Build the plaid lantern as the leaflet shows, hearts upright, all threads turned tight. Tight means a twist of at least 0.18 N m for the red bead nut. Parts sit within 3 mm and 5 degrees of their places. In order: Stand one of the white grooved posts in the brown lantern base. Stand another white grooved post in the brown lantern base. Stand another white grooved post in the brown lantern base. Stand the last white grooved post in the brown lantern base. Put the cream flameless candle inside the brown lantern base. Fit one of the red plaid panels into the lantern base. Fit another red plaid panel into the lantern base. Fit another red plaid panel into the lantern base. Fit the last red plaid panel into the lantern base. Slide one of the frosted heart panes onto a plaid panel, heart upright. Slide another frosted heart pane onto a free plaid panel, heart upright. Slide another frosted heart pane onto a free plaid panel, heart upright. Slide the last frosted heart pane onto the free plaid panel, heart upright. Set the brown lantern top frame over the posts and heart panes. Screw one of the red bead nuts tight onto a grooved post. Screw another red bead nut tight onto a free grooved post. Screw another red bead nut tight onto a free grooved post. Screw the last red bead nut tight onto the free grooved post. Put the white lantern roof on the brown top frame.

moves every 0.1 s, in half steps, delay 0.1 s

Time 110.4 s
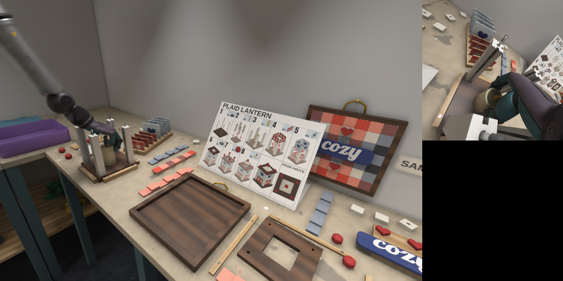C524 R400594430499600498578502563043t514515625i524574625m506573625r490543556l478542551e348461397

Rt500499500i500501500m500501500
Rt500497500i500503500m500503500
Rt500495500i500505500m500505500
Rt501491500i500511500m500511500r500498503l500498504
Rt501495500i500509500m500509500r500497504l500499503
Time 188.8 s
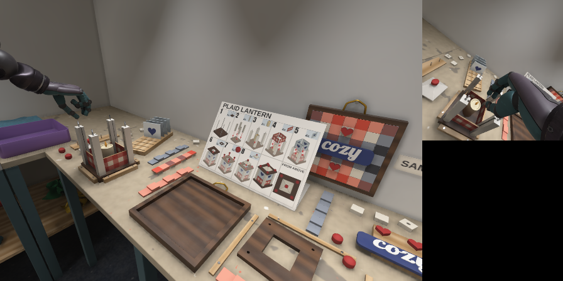C524 R387552420516596523557473577013t515533624i523560626m506560625r490540566l478539559e377434344

R499394498
R499408498
R499426498
R499442498
R502448499e426512467
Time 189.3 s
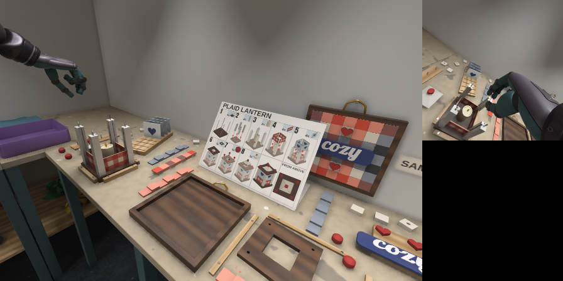C524 R387534419516596523557472577013t515533624i523560626m506560625r490540566l478539559e346430326

R500448500
R500444500
R500454500
hold
hold
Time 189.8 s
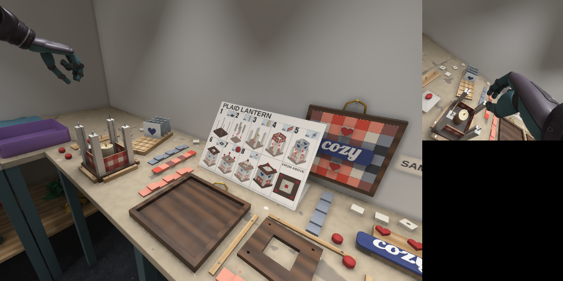C524 R387523420516596523557472577013t515533624i523560626m506560625r490540566l478539559e336432318

hold
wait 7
R502500499
R502500503499498503500
R502500511
R503498519499496506500
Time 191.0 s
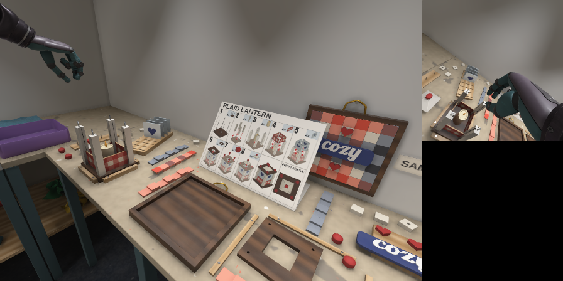C524 R387523420516596523557472577013t515533624i523560626m506560625r490540566l478539559e337432317

R506498527500496507500
R506496534499494510500
R508496542500492512500
R510498551499492513500
R514500558499490513500
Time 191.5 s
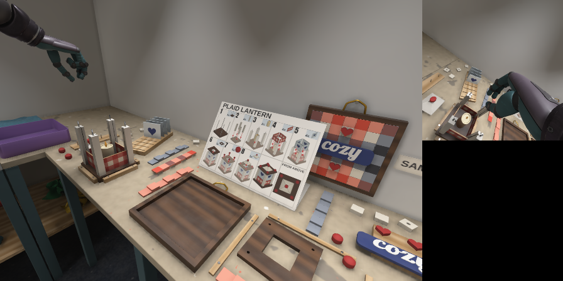C524 R388523426510597522556476580013t515533624i523560626m506560625r490540566l478539559e344430321

R515502564499490513500
R520504571502488513500
R523506576502488513500
R529512581503488512500
R534518585503488512500e579514577
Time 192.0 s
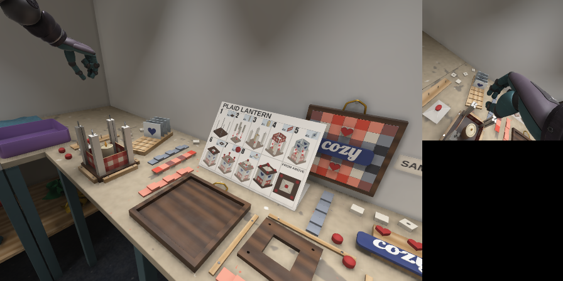C524 R390523439499598522552482584013t515533624i523560626m506560625r490540566l478539559e356430333

R539524589505490511500e579522584
R543530591504490509500e577528588
R546538592504490507500e572536592
R552548590505490504500e570544595
R554556589506492501500e565552596
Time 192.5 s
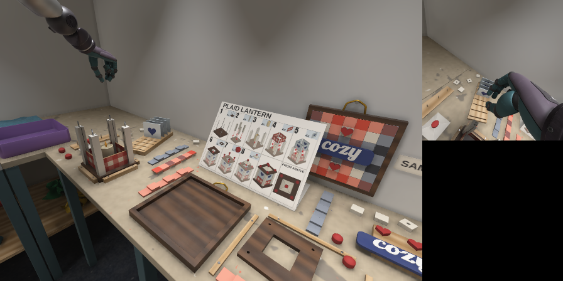C524 R397529458490597523547484587013t515533624i523560626m506560625r490540566l478539559e372434350

R557564587504492499500e561558597
R556572583504494495500e555564595
R556580578503494493500e550568594
R554584572502496492500e545574590
R553588566501496490500e539576585
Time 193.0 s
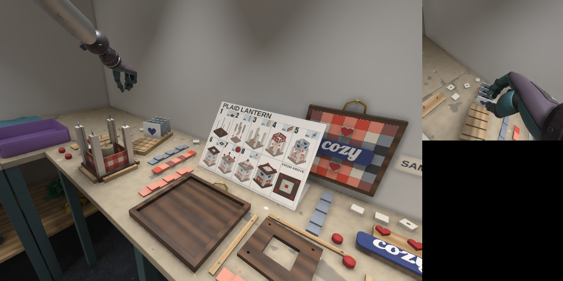C524 R408542476489596524542482589013t515533624i523560626m506560625r490540566l478539559e383446370

R551590560500496488500e533578579
R546590551500496486500e527578573
R541590545498496487500e522578567
R537586538497496485500e518576560
R534582533497496485500e516572554
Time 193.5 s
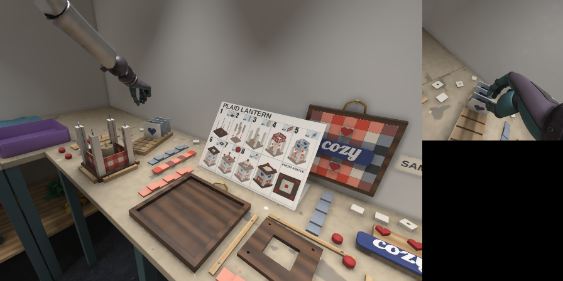C524 R419561489495597524537480591013t515533624i523560626m506560625r490540566l478539559e389461386

R527574527498496487500e512568547
R523568524497496488500e509562539
R519558518498498489500e507556533
R514548515496498491500
R511538510497498492500
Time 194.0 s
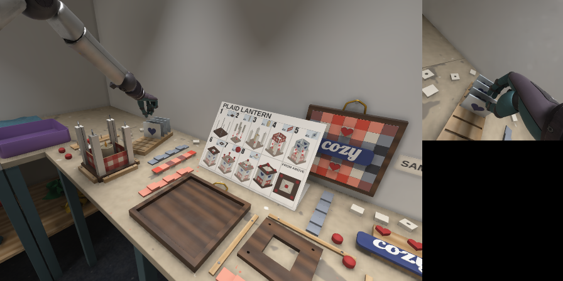C524 R425576495503598521533479592013t515533624i523560626m506560625r490540566l478539559e391474395

R508528505
R506518501499498496500
hold
hold
hold
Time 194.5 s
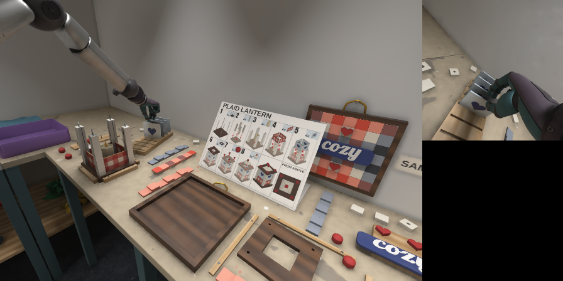C524 R426582496506598519531480593013t515533624i523560626m506560625r490540566l478539559e392479398

hold
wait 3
R497498495
hold
hold
hold
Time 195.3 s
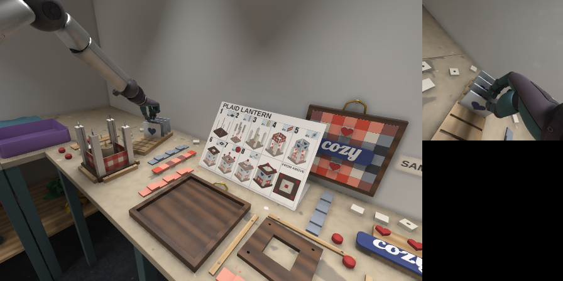C524 R426582496507598519531479593013t515533624i523560626m506560625r490540566l478539559e392479398

hold
R500508500
R502520503e497522514
R502532506e490530521
R502536503e483532525
R501532502e482528524
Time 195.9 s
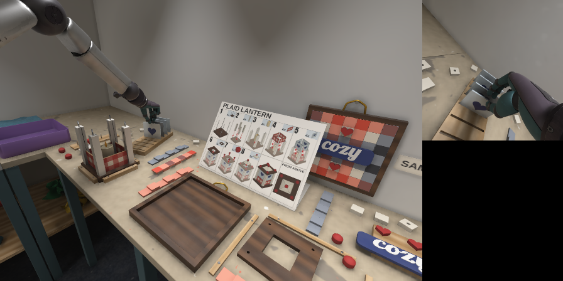C524 R426586497507598520531479593013t515533624i523560626m506560625r490540566l478539559e392481399

R502524499
hold
R499506496
hold
hold
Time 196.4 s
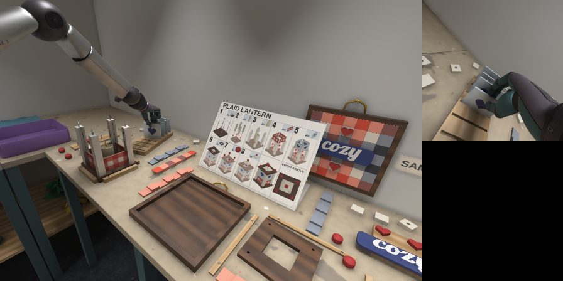C524 R427590498507598520531479593013t515533624i523560626m506560625r490540566l478539559e389485403

hold
Rt500505500i500495500m500495500
hold
Ri500494500m500494500
Rt500504500i500494500m500494500
Rt500504500i500495500
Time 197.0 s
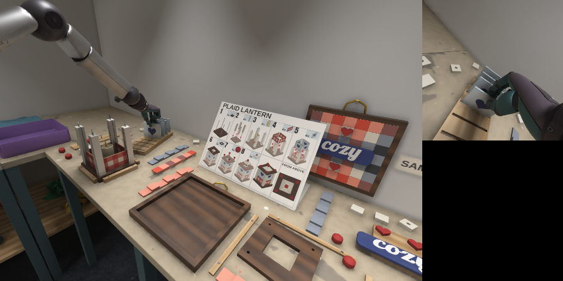C524 R427590498507598520531479593003t515537624i523556626m507555626r490540566l478539559e388485403

Rt500504499i500498499m500498499
Rt501512495i499495497m499496496r500501498l501500498
Rt502519492i498492496m499492495r500500497
Rt502519492i498491496m499491495r500500497l501501497
R499492496i497490496r500500497
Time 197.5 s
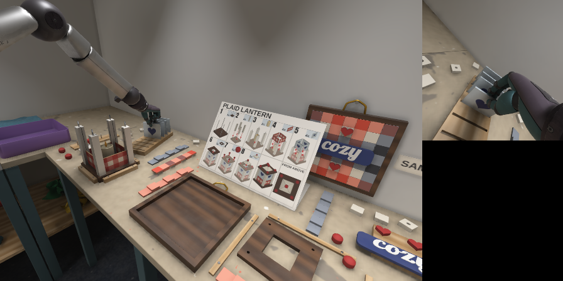C524 R427590498507598520531479593000t515539624i524553625m506553625r490540564l479539558e388485403

R499484496m499490495r500500497l501500498
R499474496r500500497l500500498
R501464497r500500497l500500498
R499464496e515482486
R499468496r500501497l500501498e503484491
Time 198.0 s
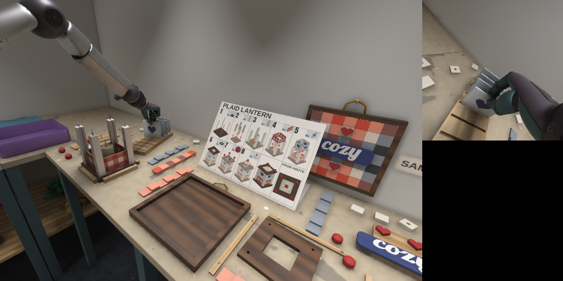C524 R427587498507598520531479593000t515539624i523553625m507553625r490540560l479540554e390483401

R498478497e490488499
R498488497e489494502
R499492496r499501499l500501499
hold
R499496496
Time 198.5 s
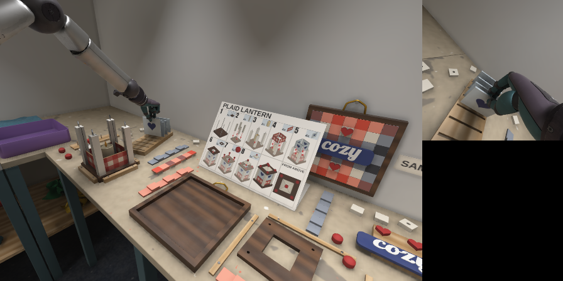C524 R427583498507598520531479593000t515539624i523553625m507553625r490541557l479541552e390480400

Rr500501499l500500499
hold
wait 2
R494460487500494500500
R485420474500488500500
R471382452500476500500
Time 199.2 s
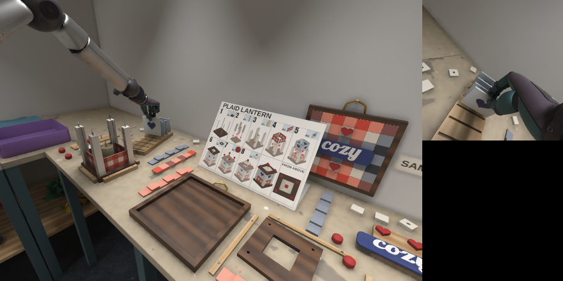C524 R426580498507598520529479593000t515539624i523553625m507553625r490542556l478541551e389479400

R458370429499464498500
R449366414499454498500
R444366407499450498500
R439366403499448498500
R438370402499446498500
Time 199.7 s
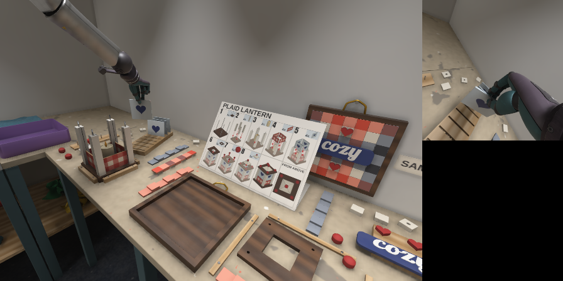C524 R417554484503598521504479598000t515539624i523553625m507553625r490542556l478541551e384458386

R433384391498440497500
R427404381498432497500
R417440370498426497500e477450422
R412474362498420497500e483464434
R409504357499418498500e490474449
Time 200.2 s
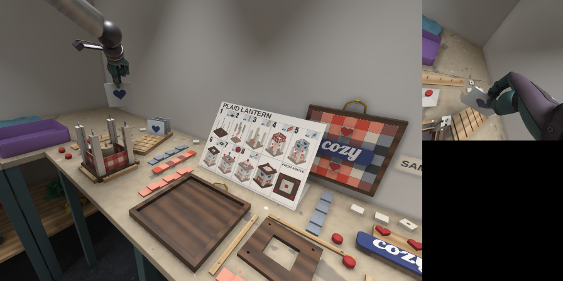C524 R403534461497598521461480590000t515539624i523553625m507553625r490542556l478541551e378442367

R412522362501420497500e496482462
R431534390502436499500
R452538426500456500500
R474534460498476501500
R486526478498486501500
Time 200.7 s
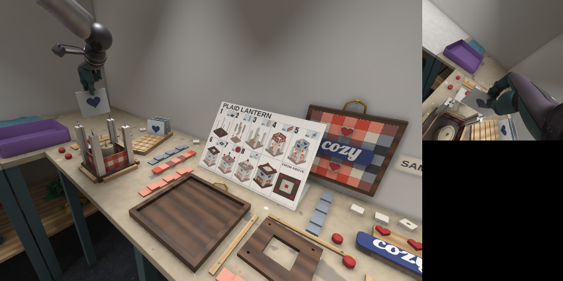C524 R388539439490598518426481564000t515539624i523553625m507553625r490542556l478541551e376438359

R494514487
hold
hold
hold
hold
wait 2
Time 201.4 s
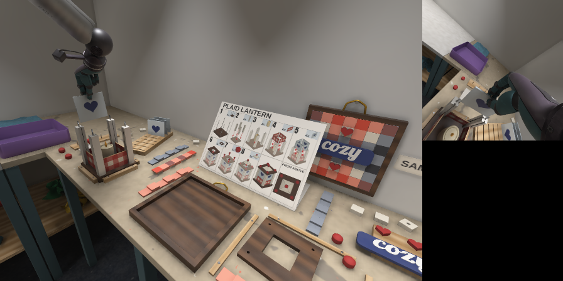C524 R387542437489598517423481561000t515539624i523553625m507553625r490542556l478541551e378439360

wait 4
R500504500501498497500
R501510502
R499514503
R500514500
R499510498500498500500
R499508496
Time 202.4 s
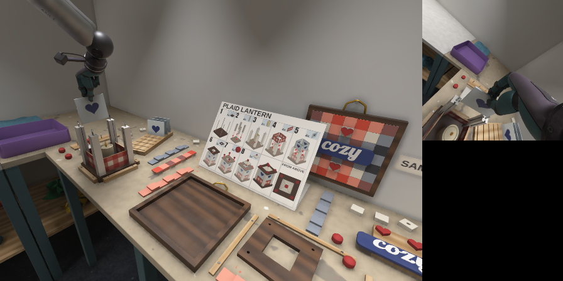C524 R387544438490598517422482560000t515539624i523553625m507553625r490542556l478541551e379440362

R501506497
R501504497
R501502497
R502500496500498500500t502518493i499491497r500501500
R499500496500500500500
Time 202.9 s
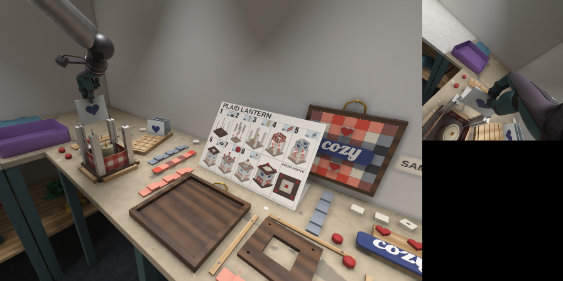C524 R387546438490598517422482560000t515539624i523553625m507553625r490542556l478541551e379440363

R496500498500504500500
R495502496500502500500
R496502493
R498502494498498501500
R502502496495498503500
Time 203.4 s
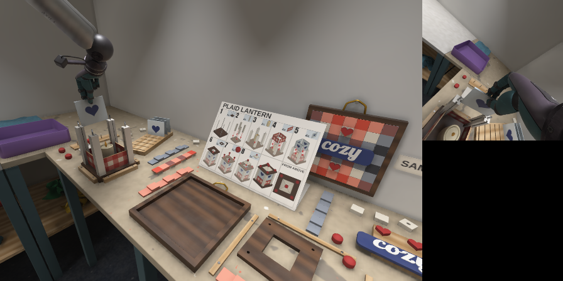C524 R387546438490598517422482560000t515539624i525552626m507553625r490543556l478541551e379440363

R502502499495500503500
R503502501496500505500
R503502498498504504500
hold
R501500497498500501500t503519492i497492496
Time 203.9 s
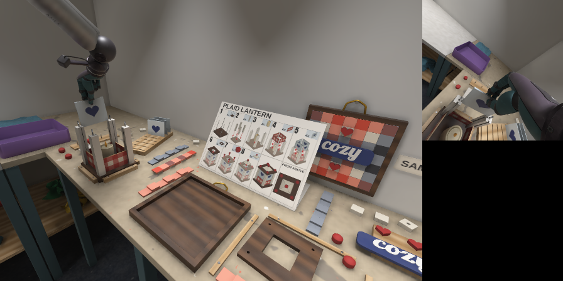C524 R387547438487598514423481561000t515539624i525552626m507553625r490543556l478541551e380441364

R497500499498494501500
R499500498498496501500
R502500499498500501500
R506500501497504502500
R508502505495502503500
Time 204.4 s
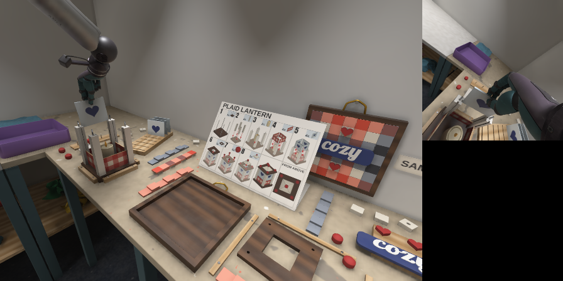C524 R387547438486598512423482561000t515540624i524553625m507553625r490543556l478541551e381442365

R506504506493500504500
R505504504
hold
hold
R502504499i497490496m499492496
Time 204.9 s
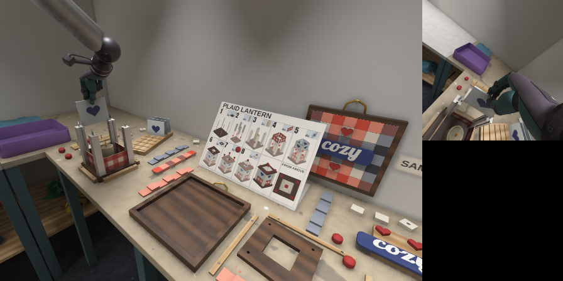C524 R388547439484598510423482561000t516540624i524554625m507553625r490543556l478541551e382443366

hold
hold
hold
hold
R502496499
R503490498t501517493
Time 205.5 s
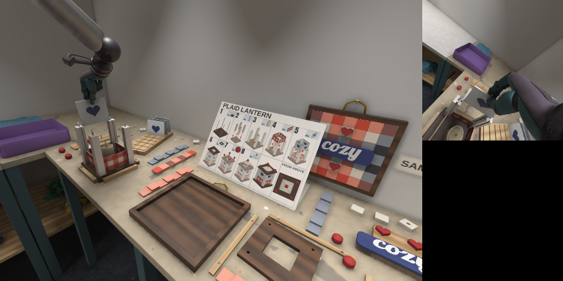C524 R388547439484598509423482561000t516540623i523554625m507553625r490543556l478541551e382443367

R502484499
R501480497
R499478496501500502500
R499480496
hold
